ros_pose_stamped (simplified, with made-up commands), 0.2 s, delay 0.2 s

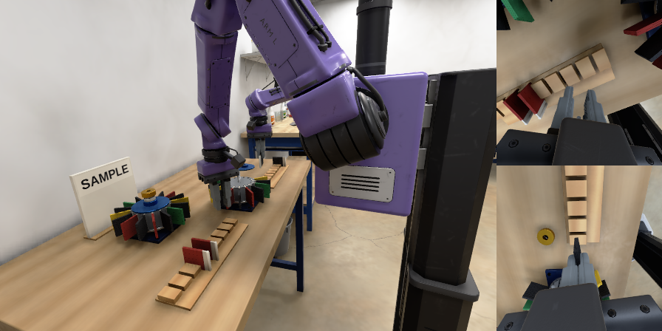R 440 -226 986, 0 -1 -100, -95 -30 0, 5. L 380 146 952, 0 -1 -100, -50 -87 0, 19. Base. Camera 13 627 1231, 48 -83 -29, -88 -48 -7
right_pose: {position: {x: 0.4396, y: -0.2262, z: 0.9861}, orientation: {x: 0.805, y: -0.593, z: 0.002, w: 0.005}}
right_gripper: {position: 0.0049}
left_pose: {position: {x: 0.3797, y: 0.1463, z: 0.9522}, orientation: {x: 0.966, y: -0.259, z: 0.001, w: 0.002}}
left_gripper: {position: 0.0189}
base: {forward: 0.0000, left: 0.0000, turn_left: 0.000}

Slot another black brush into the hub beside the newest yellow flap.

right_pose: {position: {x: 0.4291, y: -0.1515, z: 0.9853}, orientation: {x: 0.645, y: -0.764, z: -0.002, w: 0.001}}
right_gripper: {position: 0.0000}
left_pose: {position: {x: 0.3734, y: 0.2368, z: 0.9451}, orientation: {x: 1.000, y: 0.025, z: -0.002, w: 0.000}}
